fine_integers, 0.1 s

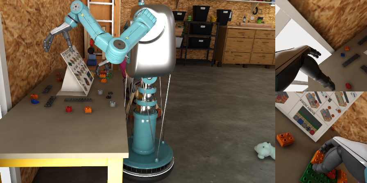R 324 -346 746, 0 0 -100, 100 -3 0, 47, tips 14 15 124, 21 77 125, 4 77 125. L 501 328 1041, 0 0 -100, -100 -8 0, 96, tips 15 12 123, 21 -106 124, 4 -106 125. Base. Camera 222 1543 1223, -10 -95 -31, -100 9 5
32384,-34577,74567,22515,21888,62,4672,1445,1541,12389,2112,7679,12507,374,7748,12507,50077,32837,104096,-23065,21271,4,9600,1515,1198,12309,2121,-10567,12424,411,-10620,12530,0,0,0

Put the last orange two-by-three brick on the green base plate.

32373,-34561,74556,22511,21896,60,5635,1443,1070,12389,2112,8283,12507,374,8245,12507,50084,32830,104081,-23065,21271,8,9600,1515,1198,12310,2121,-10567,12424,411,-10620,12530,-6,0,-1
